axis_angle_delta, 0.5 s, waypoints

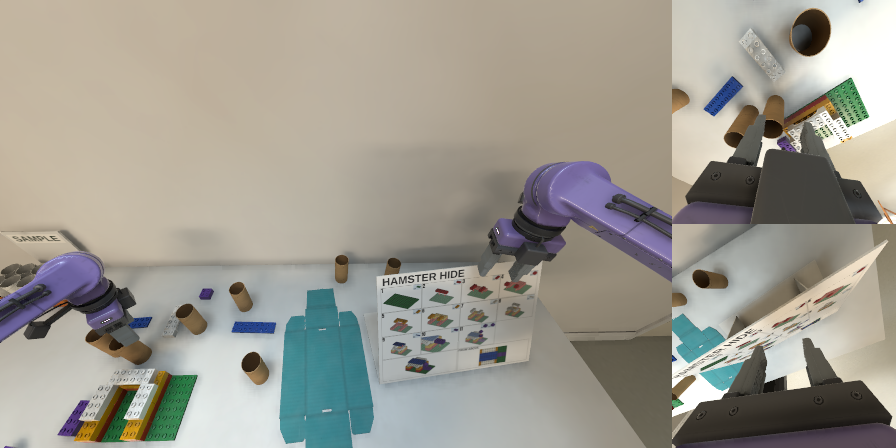R 421 -357 308, 0 0 -100, -26 -97 0, 51. L 391 495 146, -7 7 -100, -75 -66 1, 51. Base. Camera 133 -2 718, 74 -2 -68, -3 -100 0

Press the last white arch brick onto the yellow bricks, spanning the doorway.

right position: 0.0 0.0 0.0; gripper: 5.2
left position: 6.9 -0.6 -3.5; rotation: 0.07 0.11 0.99 36.2
base: 0.0 0.0 0.0
